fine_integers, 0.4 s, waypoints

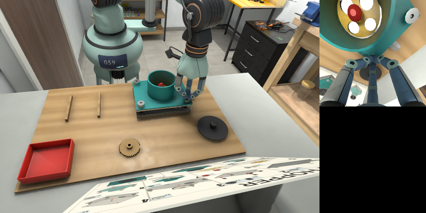R 490 271 82, 2 1 -100, -19 98 1, 0, tips 0 -7 147, 6 4 147, -7 4 147. Base. Camera 916 94 470, -69 14 -71, 15 99 5
48973,27087,8199,-2919,31107,118,0,0,-715,14677,579,358,14683,-670,375,14691,0,0,0

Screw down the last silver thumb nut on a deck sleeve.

48966,27087,7399,12095,28954,172,0,0,75,14291,-421,-234,14088,316,-231,14095,3,1,-1
